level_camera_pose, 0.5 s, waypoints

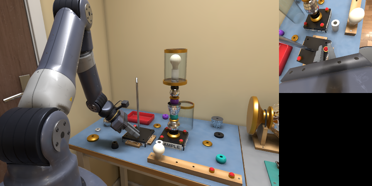R -28 398 689, 70 71 4, 5 1 -100, 17. Base. Camera 458, -1 29 96, 100 4 0
R493600422570571504505501400017 B500500500

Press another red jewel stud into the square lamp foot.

R500601422571571504504501400000
